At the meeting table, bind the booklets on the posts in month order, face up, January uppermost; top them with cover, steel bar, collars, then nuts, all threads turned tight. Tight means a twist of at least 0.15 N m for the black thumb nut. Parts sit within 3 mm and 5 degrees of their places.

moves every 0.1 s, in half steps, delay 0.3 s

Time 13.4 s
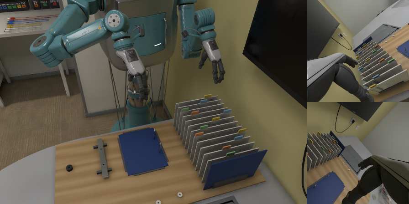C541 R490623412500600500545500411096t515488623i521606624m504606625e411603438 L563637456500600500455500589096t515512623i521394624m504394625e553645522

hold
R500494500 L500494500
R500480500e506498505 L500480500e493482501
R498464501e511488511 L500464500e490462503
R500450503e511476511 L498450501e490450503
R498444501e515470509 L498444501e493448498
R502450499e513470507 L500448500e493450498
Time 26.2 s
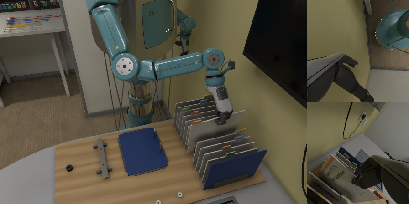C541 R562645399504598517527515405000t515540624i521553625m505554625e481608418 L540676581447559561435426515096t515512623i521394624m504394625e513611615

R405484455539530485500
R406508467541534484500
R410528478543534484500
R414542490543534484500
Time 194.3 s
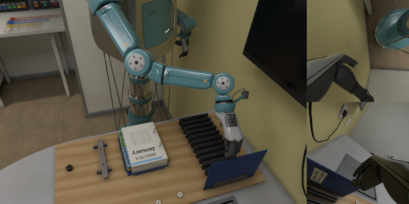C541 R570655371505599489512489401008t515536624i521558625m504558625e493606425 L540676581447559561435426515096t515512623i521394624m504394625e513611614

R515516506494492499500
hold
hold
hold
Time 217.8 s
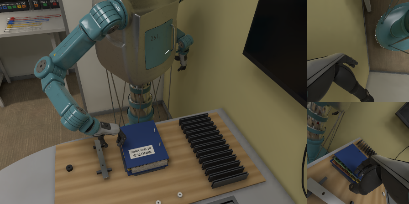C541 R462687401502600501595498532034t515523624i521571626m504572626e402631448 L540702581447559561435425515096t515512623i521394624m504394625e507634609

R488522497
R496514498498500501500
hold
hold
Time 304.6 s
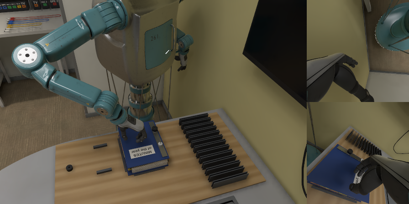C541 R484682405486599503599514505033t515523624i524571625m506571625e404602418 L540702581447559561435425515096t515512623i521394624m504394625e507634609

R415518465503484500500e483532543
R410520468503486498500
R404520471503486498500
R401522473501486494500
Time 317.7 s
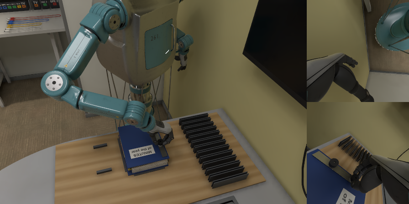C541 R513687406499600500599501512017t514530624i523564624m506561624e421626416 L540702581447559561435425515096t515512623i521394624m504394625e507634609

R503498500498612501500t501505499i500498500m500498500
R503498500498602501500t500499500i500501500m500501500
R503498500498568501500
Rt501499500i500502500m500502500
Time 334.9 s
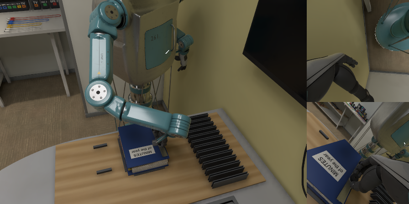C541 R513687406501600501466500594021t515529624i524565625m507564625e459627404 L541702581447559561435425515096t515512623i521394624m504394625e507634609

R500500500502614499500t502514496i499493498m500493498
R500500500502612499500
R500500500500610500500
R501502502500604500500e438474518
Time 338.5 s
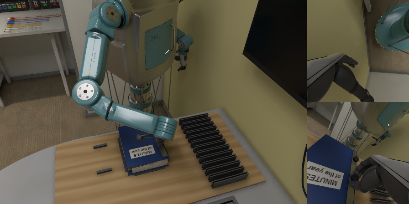C541 R513688405500600500520500598018t514531624i524564625m506563624e447626405 L540702581447559561435425515096t515512623i521394624m504394625e507634609

R500502503500610500500e431472518
R501500504500600497500e444508538
R504500505500598497500e457558571
R504502505500604497500e475592598
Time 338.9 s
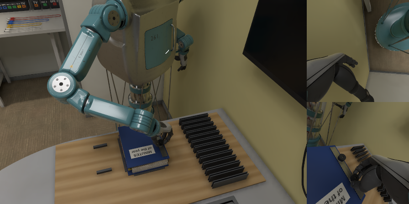C541 R513688405499600499580501560017t514531624i524564625m506562625e428620408 L540702581447559561435425515096t515512623i521394624m504394625e507634609

R502500503499610498500t503514495i499495498m500496498
R503500500499616498500t504514496
R503500500499614498500t502508498i500497499m500498499
R503500500499608498500t500501500i500500501m500500501
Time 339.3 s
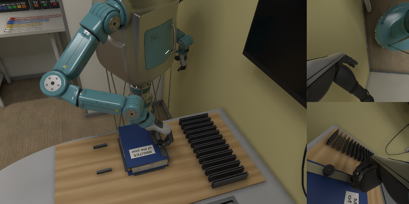C541 R513688406499600500598501481017t514530624i524563625m506562624e419629421 L540701581447559561435425515096t515512623i521394624m504394625e507634609

R503498500497584500500t500499500i500501500m500501500
R503498500498546501500t501499500i500502500m500501500
Rt501499500i500502500m500502500
Rt501498500i500503500m500502500
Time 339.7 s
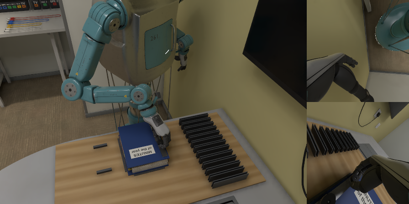C541 R513688406500600501556501417019t513529624i524563625m506562624e429650444 L540702581447559561435425515096t515512623i521394624m504394625e507634609

Rt501498500m500503500
R500500500500498500500m500501500
R500500500500492500500t501499500m500501500
R500500500500474500500t501500500m500501500
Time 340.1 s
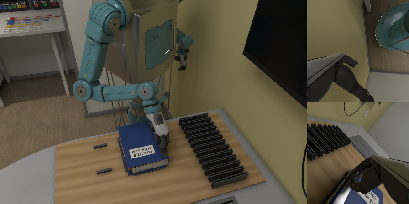C541 R513688406500600500538500407024t513527624i524566625m506565625e435654449 L540701581447559561435425515096t515512623i521394624m504394625e507634609

R499500498499440498500t501500500i500501500
R499502498500412500500
R500500500500396500500m501501500
R501500502502390499500t501500500
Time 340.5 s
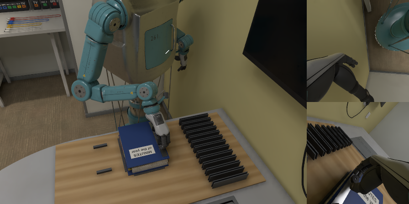C541 R513688406500600500542500409026t514525624i524567625m506566625e432653447 L540702581447559561435425515096t515512623i521394624m504394625e507634609

R500498500502392499500
R499498498502398499500
R499498496502402499500e530416411
R498500494502402499500
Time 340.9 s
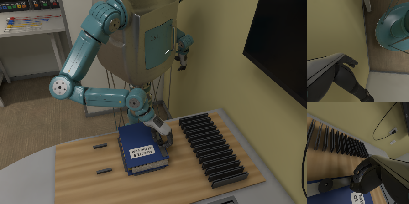C541 R513688406499600499592501462027t514525624i524568625m507567625e420636427 L540702581447559561435425515096t515512623i521394624m504394625e507634609

R499498493502398499500
R503498500502390499500
R503498500502386499500
R501498502503386500500
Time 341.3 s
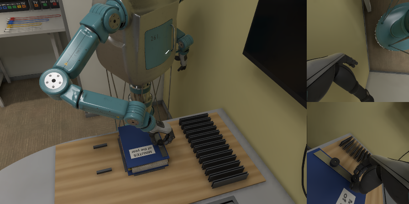C541 R513688405499600499595501532027t515525624i524568625m507568625e424619409 L540702581447559561435425515096t515512623i521394624m504394625e507634609

R501498502500386500500
R500500500498388501500t500503500i500499500m500499500
R502500499498392501500t500506500i500496500m500496500
R502500499498404501500
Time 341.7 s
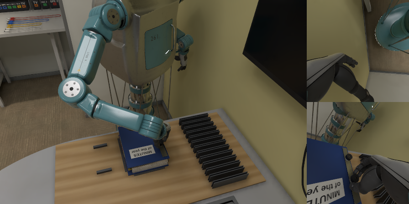C541 R513688405501600500552500586027t515525624i524568625m507568625e441626406 L540702581447559561435425515096t515512623i521394624m504394625e507634609

R502500499498438501500t500505500i500496500m500496500
R499500498498474501500t500503499i500499500m500499500
Rt500514496i499494498m499494498
Rt502523491i498489496m499490495
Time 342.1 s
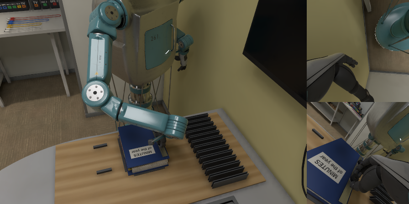C541 R513688406501600501476500597022t515529625i524566625m507565625e459627404 L540702581447559561435425515096t515512623i521394624m504394625e507634609

R500500500498506501500t502527489i498487496m499487494e499494496
R500500500498536501500t502527489i498487496m499487494
R500500500500572500500
R498500501502598499500m500487495
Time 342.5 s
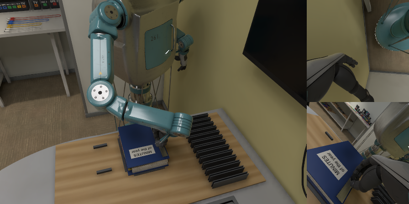C541 R513688405501600500458500591018t516531624i524564625m506564625e462627404 L540702581447559561435425515096t515512623i521394624m504394625e507634609

R501500502500610500500
R501500502500614500500
R501500502500614500500
R500502500500614500500e405466515
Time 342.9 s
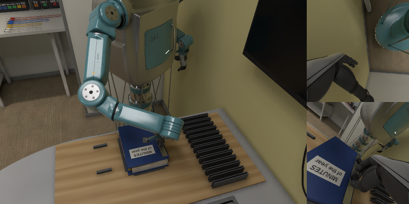C541 R513688405500600500501500600016t515532624i524563625m505564624e452626404 L540702581447559561435425515096t515512623i521394624m504394625e507634609

R502502499500614500500
R503502500499608498500e432474520
R504502502500600497500e446514542
R504502502500598497500e459562572
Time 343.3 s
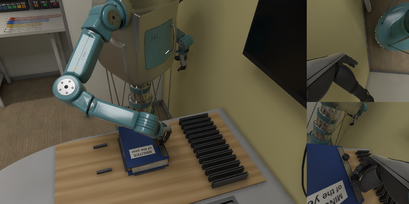C541 R513688406499600500574501567016t515532624i524563625m506564625e432622407 L540701581447559561435425515096t515512623i521394624m504394625e507634609

R504502502500604500500e477594598
R503502498500610500500
R503500498500614500500
R502500496498614501500t503516495i499495498m500493497
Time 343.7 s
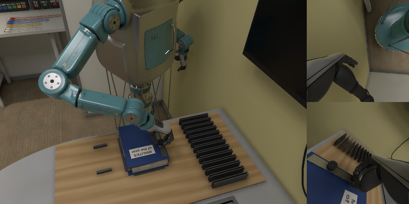C541 R513688406499600500600501509016t514531624i524562625m506563625e420624416 L540701581447559561435425515096t515512623i521394624m504394625e507634609

R502502496498608501500t500501500i500499500m500499500
R502500499498584501500t500499500i500501500m500501500
R502500499498546501500t500499500i500502500m500502500
Rt500499500i500502500m500502500
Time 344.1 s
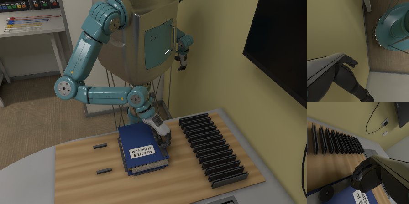C541 R513688406500600501570500429017t513531624i524562625m506563625e424646439 L540702581447559561435425515096t515512623i521394624m504394625e507634609

Rt500499500i500503500m500503500
Rt501499499m500501500
Ri500501500
hold
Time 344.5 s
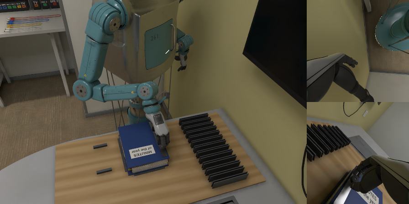C541 R513687406500600500537500407022t513527625i524564625m506565625e434654450 L540702581447559561435425515096t515512623i521394624m504394625e507634609

R500502500
hold
Rt500499500i500501500m500501500
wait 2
R501500502500494500500t501500500i500501500
R501500502500484500500t501500501
R500502500500454500500t501500501
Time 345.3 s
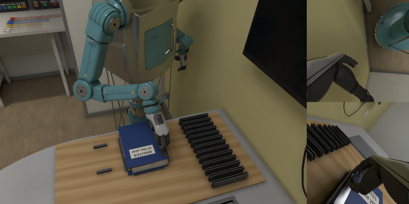C541 R513688406500600500538500407026t514526624i524566625m506567625e435654450 L540702581447559561435425515096t515512623i521394624m504394625e507634609

R499502498500422500500
R499500498502400499500t501500500
R500500500502390499500i500501501
R500498500502392499500
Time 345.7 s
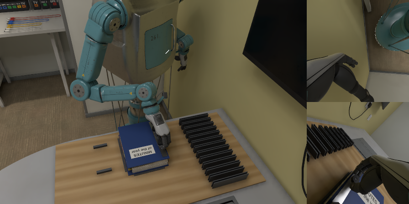C541 R513688406500600500551500414027t514526624i524567625m506567625e431651446 L540702581447559561435425515096t515512623i521394624m504394625e507634609

R499498498502396499500
R499498498502398499500e522410404
R498498494500402500500e541440428
R499498493500400500500
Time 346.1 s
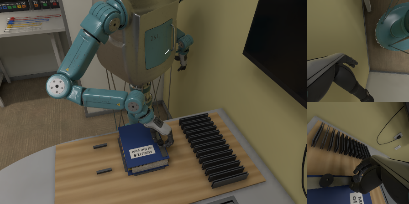C541 R513688406499600500596500473027t515526624i524568626m506567625e419632424 L540702581447559561435425515096t515512623i521394624m504394625e507634609

R500498497502394499500
R501498502503388498500
R503498500502386499500
R503500500500386500500
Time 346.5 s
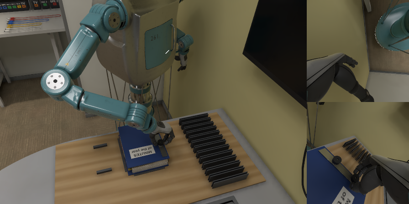C541 R513688405499600499590502543027t515526624i524568626m506567625e426620409 L540701581447559561435425515096t515512623i521394624m504394625e507634609

R500500500498386501500
R500500500498390501500t500505500i500493499m500496500
R502500499498398501500
R502500499500422503500t500505500m500496500
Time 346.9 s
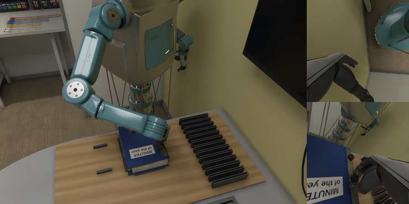C541 R513688406501600500531500595027t515526624i524568626m506567625e444626405 L540702581447559561435425515096t515512623i521394624m504394625e507634609

R500498497500460503500t500499500i499500500m500496500
R499500498498490501500t500499500m500496500
Rt500501500i499499500m500501500
Rt501512497i499493498m500496498
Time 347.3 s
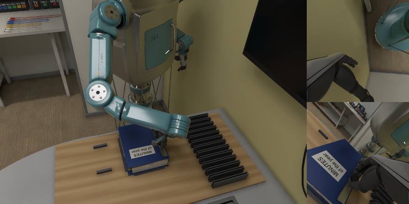C541 R513688406501600501462499593020t515529625i525564626m506564625e461627404 L540702581447559561435425515096t515512623i521394624m504394625e507634609

R499500498500522500500t502522493i499488497m500491496
R499500498500558500500t502521493i499488496
R499500498500590500500m499491496e432498500
R500500500500606500500t504522492i497488496m499489495
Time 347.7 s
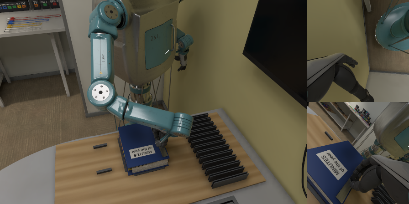C541 R513688406500600500458500591019t515530624i524565626m506563625e462627404 L540702581447559561435425515096t515512623i521394624m504394625e507634609

R500500500500614500500t505525491i497487496m499488495
R498500501500616500500t505526490i497486495
R498500501500616500500
R500502500500616500500t505527489
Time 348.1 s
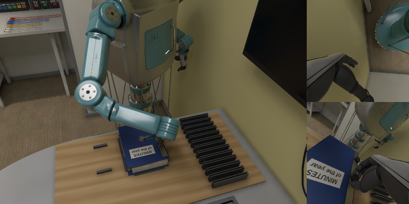C541 R513688406500600500512500599016t514531624i524563625m506562624e450627405 L540702581447559561435425515096t515512623i521394624m504394625e507634609

R500502500500610500500
R500500503500602497500e440492531
R502500506500596497500e452542562
R504500505502600499500e468582590
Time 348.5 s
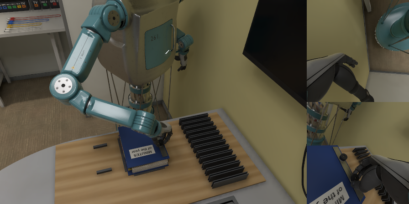C541 R513688405499600499582501557016t514532624i524563625m506561624e430622408 L540702581447559561435425515096t515512623i521394624m504394625e507634609

R502500503500608500500
R503500500499614498500
R503500500499616498500t505521493i499490497m500492497
R503500500500610500500t502507498i500497499m500497499
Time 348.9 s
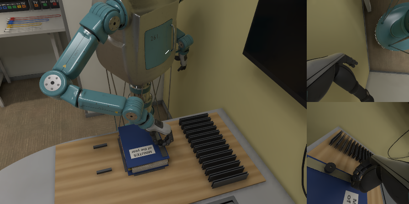C541 R513688406499600500599501489016t513531624i523563625m506561624e419628419 L540701581447559561435425515096t515512623i521394624m504394625e507634609

R503500500498596501500t500499500i500501500m500501500
R503500500498560501500t501499500i499502500
R504500502501524502500t502499500i499503500m500502500
Rt503499500i500503500m500502500
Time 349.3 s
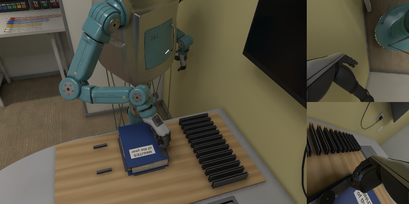C541 R513688406500600500568500427016t513531624i524563625m506561625e427649443 L540702581447559561435425515096t515512623i521394624m504394625e507634609

Rt503498500i500503500m500503500
Rt503498500i500501500
R501502502500494500500
R498502501500484500500
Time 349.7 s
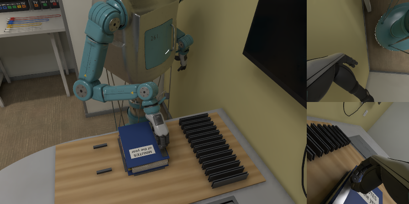C541 R513688405500600500538500407022t511527624i523565625m506563625e435654450 L540701581447559561435425515096t515512623i521394624m504394625e507634609

R497500500500454500500i500501500m500501500
R499500498500422500500t501500500m500502500
R499500498500400500500
R500500500500392500500
